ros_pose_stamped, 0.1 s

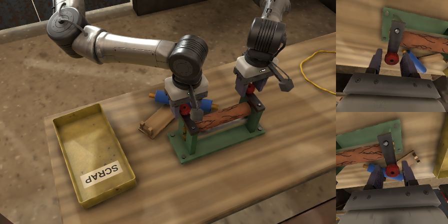R 642 -91 143, 0 0 -100, -2 -100 0, 46. L 641 108 143, 0 -1 -100, -1 -100 0, 46. Base. Camera 1078 -319 738, -58 24 -78, 38 93 0
right_pose: {position: {x: 0.6418, y: -0.0907, z: 0.1431}, orientation: {x: 1.000, y: -0.009, z: 0.001, w: 0.001}}
right_gripper: {position: 0.0460}
left_pose: {position: {x: 0.6411, y: 0.1079, z: 0.1427}, orientation: {x: 1.000, y: -0.004, z: 0.001, w: 0.002}}
left_gripper: {position: 0.0460}
base: {forward: 0.0000, left: 0.0000, turn_left: 0.000}

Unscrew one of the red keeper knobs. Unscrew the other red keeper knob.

right_pose: {position: {x: 0.6418, y: -0.0905, z: 0.1421}, orientation: {x: 0.976, y: -0.219, z: 0.001, w: 0.001}}
right_gripper: {position: 0.0390}
left_pose: {position: {x: 0.6411, y: 0.1078, z: 0.1422}, orientation: {x: 0.997, y: -0.083, z: 0.001, w: 0.001}}
left_gripper: {position: 0.0390}
base: {forward: 0.0000, left: -0.0003, turn_left: 0.000}
